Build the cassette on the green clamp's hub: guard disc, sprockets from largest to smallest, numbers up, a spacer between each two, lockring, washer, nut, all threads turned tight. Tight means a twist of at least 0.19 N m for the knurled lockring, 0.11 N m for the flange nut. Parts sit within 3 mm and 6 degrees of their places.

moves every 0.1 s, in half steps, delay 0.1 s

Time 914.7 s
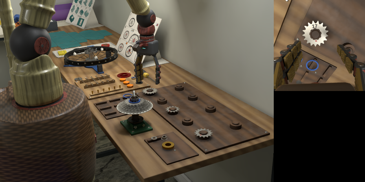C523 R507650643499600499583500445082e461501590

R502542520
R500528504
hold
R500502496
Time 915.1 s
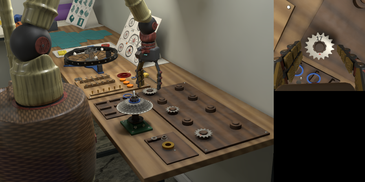C523 R508658647499600499585500447082e464509597

hold
hold
R498506498
R498514496
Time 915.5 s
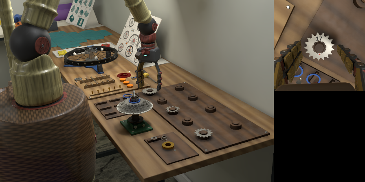C523 R508659648500600500585500447082e464509597

R498516496
R500512498
hold
hold
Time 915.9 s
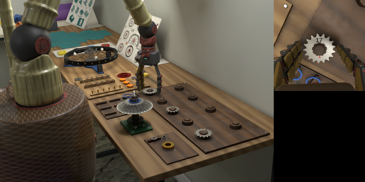C523 R508662647499600499585500447082e465511598

R500496498
R500496498502500500484
hold
hold
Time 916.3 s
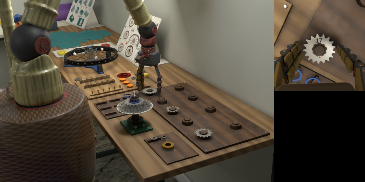C523 R508662648500600500585501447082e465511598

hold
hold
hold
hold
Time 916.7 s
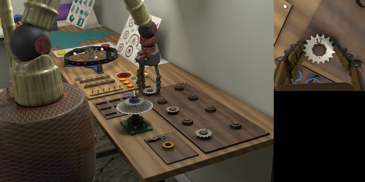C523 R508662647500600500585501447071e465511598

R498496496500500500494
R498490496
R498476498
R496458486500504498500
R492442467500510498500
